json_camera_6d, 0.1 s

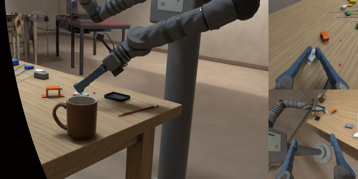R -208 -418 1538, 39 79 -48, -91 41 -7, 124. L -181 -9 1139, -80 59 12, 6 -13 99, 14. Camera 1169, 5 -96 -27
{"right": {"position": [-0.208, -0.418, 1.538], "rotation": [-0.145, -0.461, -0.876, -0.909, 0.411, -0.066], "gripper": 0.124}, "left": {"position": [-0.181, -0.009, 1.139], "rotation": [-0.603, -0.795, -0.068, 0.056, -0.127, 0.990], "gripper": 0.014}}

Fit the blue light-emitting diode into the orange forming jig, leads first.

{"right": {"position": [-0.208, -0.418, 1.538], "rotation": [-0.145, -0.461, -0.876, -0.909, 0.411, -0.066], "gripper": 0.124}, "left": {"position": [-0.189, -0.032, 1.146], "rotation": [-0.655, -0.754, -0.056, 0.066, -0.131, 0.989], "gripper": 0.014}}
